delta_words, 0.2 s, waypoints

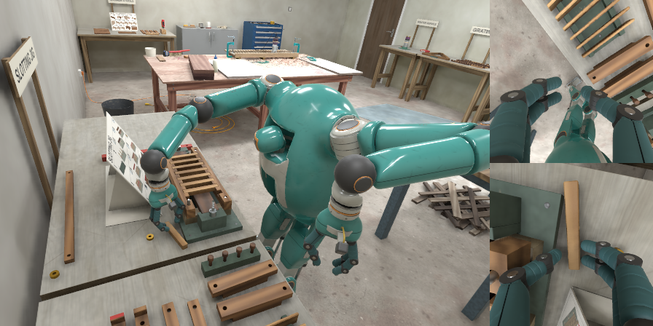R -191 677 736, 16 99 3, -76 14 -64, 25, tips 0 -22 145, 12 21 147, -12 21 146. L 223 508 453, 0 100 0, -96 0 26, 25, tips 0 22 146, 12 -21 147, -12 -21 146. Base. Camera 721, 4 51 86, 100 -8 0

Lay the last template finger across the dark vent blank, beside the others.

R down 16 near 1 tipleft 1 close 1t500502500i500498500m500498500 L right 0 cw 1 close 1t500499499i500500500m500500500 B500500500
